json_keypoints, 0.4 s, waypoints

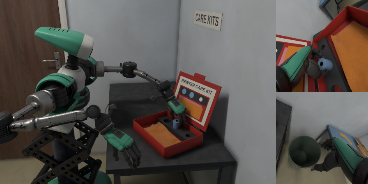R 428 -467 160, 8 -2 -100, 94 -34 9, 70, tips 15 4 125, 21 89 125, 4 90 126, -12 90 122, -28 92 108. L 657 -2 68, 13 12 -98, -65 76 0, 35, tips 14 -16 124, 23 -66 126, 5 -65 125, -10 -43 56, -22 -42 51. Base. Camera 532 -1169 716, -8 93 -37, 100 8 0
{"right": {"points": [418.3, -464.4, 280.0, 386.2, -452.0, 156.6, 470.3, -482.6, 164.3], "thumb": [15.2, 4.4, 124.8], "index": [21.0, 89.0, 125.0], "middle": [3.8, 89.6, 125.6], "ring": [-12.4, 90.0, 122.0], "little": [-27.6, 91.8, 108.3]}, "left": {"points": [641.5, -16.2, 186.1, 639.5, 19.1, 68.1, 675.5, -22.4, 67.9], "thumb": [14.0, -15.6, 124.3], "index": [23.2, -66.1, 125.6], "middle": [5.0, -64.9, 125.3], "ring": [-10.3, -43.3, 55.9], "little": [-22.0, -41.6, 50.9]}, "base": [0.0, 0.0, 0.000]}

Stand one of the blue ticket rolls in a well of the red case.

{"right": {"points": [418.2, -464.4, 280.1, 386.2, -452.0, 156.6, 470.2, -482.6, 164.4], "thumb": [15.3, 4.5, 124.8], "middle": [3.8, 89.7, 125.7], "ring": [-12.4, 90.1, 122.0], "little": [-27.6, 91.9, 108.3]}, "left": {"points": [641.0, -16.4, 175.6, 643.9, 13.2, 57.7, 670.2, -17.2, 57.5], "thumb": [16.5, -45.7, 117.2], "index": [21.4, -51.4, 121.1], "middle": [5.1, -50.3, 119.2], "ring": [-10.4, -43.5, 55.8], "little": [-21.6, -41.5, 51.3]}}
